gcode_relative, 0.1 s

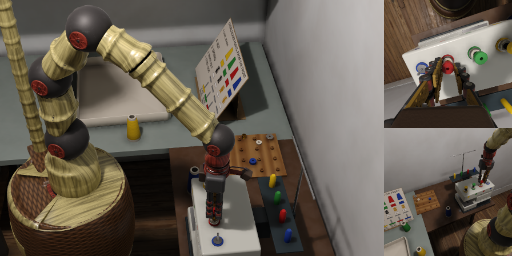R 342 -340 277, 0 1 -100, 58 82 1, 25. Base. Camera -168 -1185 1521, 33 65 -69, 89 -46 0

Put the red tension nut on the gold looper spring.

G91 G1 X0.0 Y0.0 Z0.0 A0.0 B0.0 C0.0 S39.3
